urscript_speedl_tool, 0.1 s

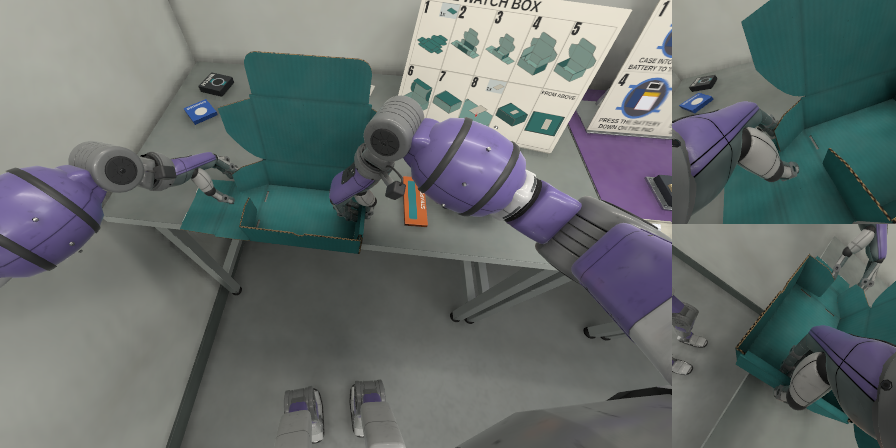R 52 490 302, 35 94 -3, -93 35 13, 11, tips 14 35 123, 20 60 124, 4 62 124, -11 59 120. L -231 489 357, 39 91 -11, -15 -5 -99, 60, tips 19 -32 125, 21 -106 124, 4 -108 125, -13 -107 121. Base. Head -6 60. Camera 1387, 0 87 50, 100 0 0

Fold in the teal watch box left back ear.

speedl(in_tool([0.000, 0.000, 0.000, 0.00, 0.00, 0.00]), a=5) # right
rq_move(254) # right
set_thumb([0.000, 0.000, 0.000]) # right
set_index([0.000, 0.000, 0.000]) # right
set_middle([0.000, 0.000, 0.000]) # right
set_ring([0.000, 0.000, 0.000]) # right
speedl(in_tool([0.026, 0.038, -0.002, -0.19, -0.06, -0.08]), a=5) # left
rq_move(96) # left
set_thumb([0.000, 0.000, 0.000]) # left
set_index([0.000, 0.000, 0.000]) # left
set_middle([0.000, 0.000, 0.000]) # left
set_ring([0.000, 0.000, 0.000]) # left
set_base([0.000, 0.000, 0.00])
set_head([0.00, 0.00])
